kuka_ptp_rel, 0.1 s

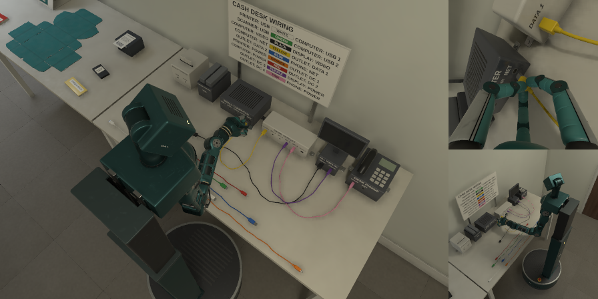R joints -24 3 104 125 29 52, 587 130 53, 76 1 -65, -65 0 -76, 4, tips 0 -2 146, 13 7 150, -12 7 150. Torso joints 595. Base. Camera -162 -403 1292, 40 35 -85, 63 -77 -3

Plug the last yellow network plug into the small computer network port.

PTP_REL {A1 -0.13, A2 0.17, A3 -0.72, A4 -2.21, A5 -0.15, A6 2.39}
GRIP(7.0)
SET_index({index_x 0.0, index_y 1.0, index_z 1.0})
SET_middle({middle_x 0.0, middle_y 1.0, middle_z 1.0})
